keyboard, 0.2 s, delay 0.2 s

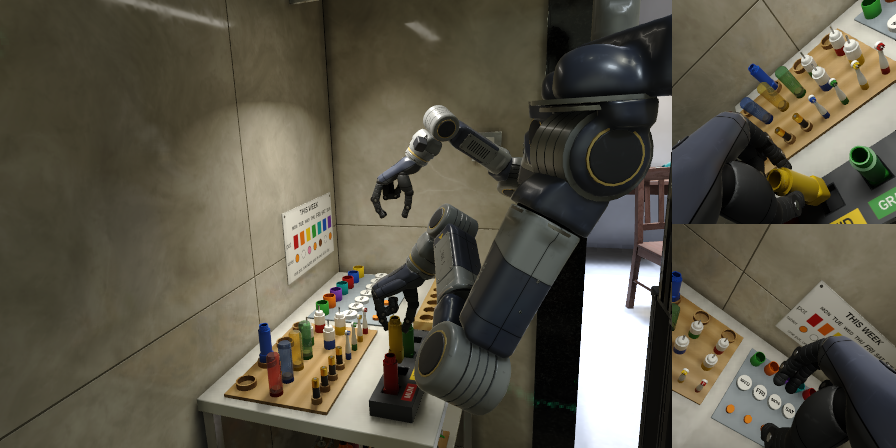R 126 242 1134, 0 100 0, -93 0 36, 39, tips 15 20 124, 24 73 125, 6 74 126, -10 41 66, -21 39 60. L 91 413 868, -1 100 0, 92 1 -38, 12, tips 16 -28 124, 16 -63 125, 6 -45 62, -10 -43 56, -22 -42 51. Base. Camera 545, -1 23 97, 100 6 0

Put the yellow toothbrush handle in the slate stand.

L> x12
